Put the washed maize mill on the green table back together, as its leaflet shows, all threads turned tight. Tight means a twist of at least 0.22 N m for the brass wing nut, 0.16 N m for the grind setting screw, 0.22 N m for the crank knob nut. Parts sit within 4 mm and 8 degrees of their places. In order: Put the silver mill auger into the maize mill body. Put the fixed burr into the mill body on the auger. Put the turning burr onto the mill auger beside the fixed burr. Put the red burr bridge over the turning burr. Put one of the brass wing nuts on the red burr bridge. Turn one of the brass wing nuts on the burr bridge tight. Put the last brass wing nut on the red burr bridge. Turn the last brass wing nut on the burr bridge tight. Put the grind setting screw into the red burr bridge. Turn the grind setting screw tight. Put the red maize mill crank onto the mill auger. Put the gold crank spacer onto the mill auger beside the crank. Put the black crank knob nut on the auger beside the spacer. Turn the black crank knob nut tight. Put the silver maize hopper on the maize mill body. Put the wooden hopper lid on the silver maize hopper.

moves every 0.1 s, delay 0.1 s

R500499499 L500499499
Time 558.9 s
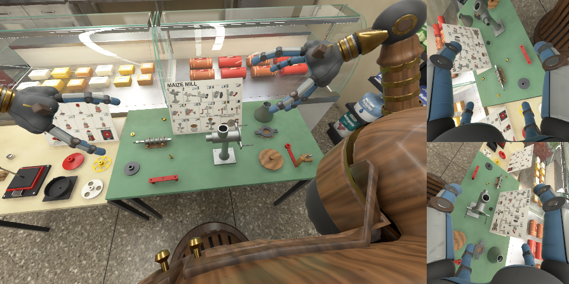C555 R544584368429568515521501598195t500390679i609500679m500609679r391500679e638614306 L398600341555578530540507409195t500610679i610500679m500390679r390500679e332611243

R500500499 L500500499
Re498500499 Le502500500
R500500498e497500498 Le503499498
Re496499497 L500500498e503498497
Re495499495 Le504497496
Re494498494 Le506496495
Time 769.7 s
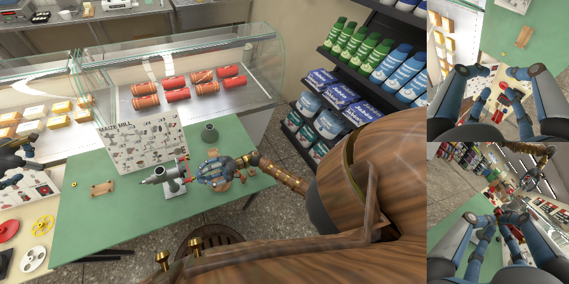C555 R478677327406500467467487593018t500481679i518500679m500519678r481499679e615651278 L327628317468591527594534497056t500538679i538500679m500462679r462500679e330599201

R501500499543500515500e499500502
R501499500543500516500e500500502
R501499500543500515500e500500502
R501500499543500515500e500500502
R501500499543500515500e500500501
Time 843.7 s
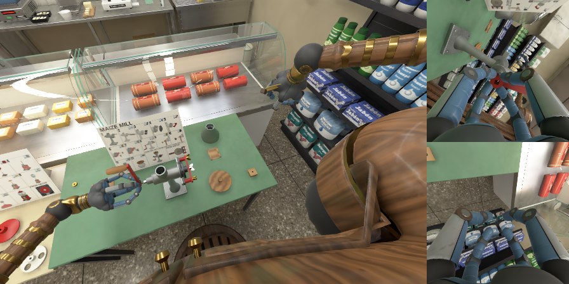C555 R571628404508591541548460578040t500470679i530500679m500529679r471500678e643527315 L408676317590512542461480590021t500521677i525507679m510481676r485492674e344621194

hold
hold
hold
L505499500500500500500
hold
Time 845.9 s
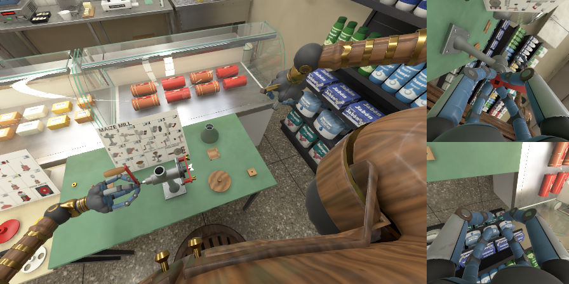C555 R570629404507591541548461578040t500470679i530500679m500529679r471500678e641526314 L406676316589510544459477588021t500521677i524506679m509480676r485492674e344622191

hold
L501499500
L502499501502501501500
L503499501
L504499501501501500500
L505499501
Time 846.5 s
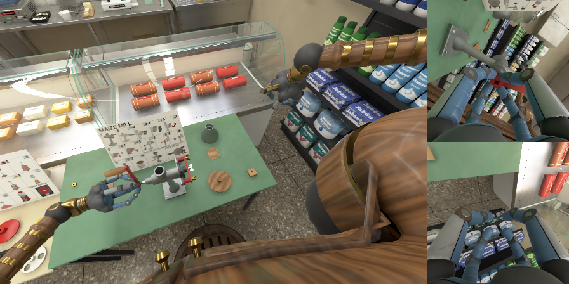C555 R570629404507591541548461578040t500470679i530500679m500529679r471500678e641526314 L407676316589510544460476588021t500521677i524506679m509480676r485492674e344623192

L505499501
L505499501
L505499500
L505499500
L503499500498500500500
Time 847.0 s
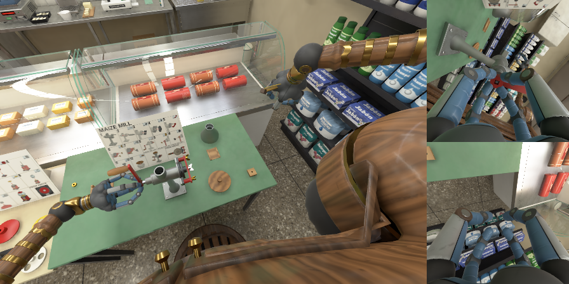C555 R570629404507591541548461578040t500470679i530500679m500529679r471500678e641526314 L409676317590510543460475588021t500521677i524506679m509480676r485492674e344624193

L502499500497500499500
L501499500497500499500
L501499500
hold
L501499499502500501500
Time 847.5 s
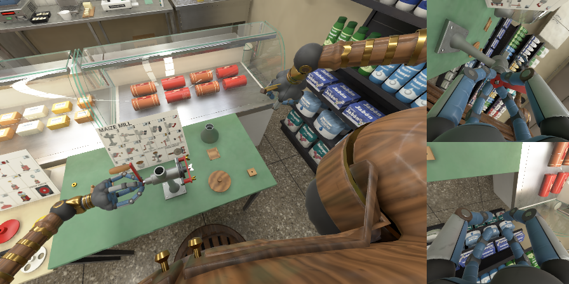C555 R570629404507591541548461578040t500470679i530500679m500529679r471500678e641526314 L410676318590510543460480589021t500521677i524506679m509480676r485492674e343623194

L501500499504500501500
L501500498505500501500
L501499498504500502500m492535476r530507479
L501498499504500502500
L501498499503500501500
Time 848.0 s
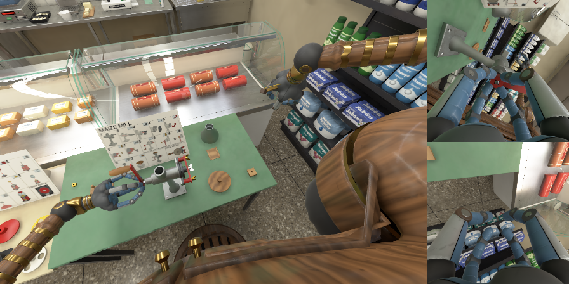C555 R570629404507591541548461578040t500470679i530500679m500529679r471500678e641526314 L411676318590510543461473588021t500521677i524506679m509480676r485492674e345624193

L501499500
hold
L501500500499500500500
L501500499497500499500
L501499499497500499500
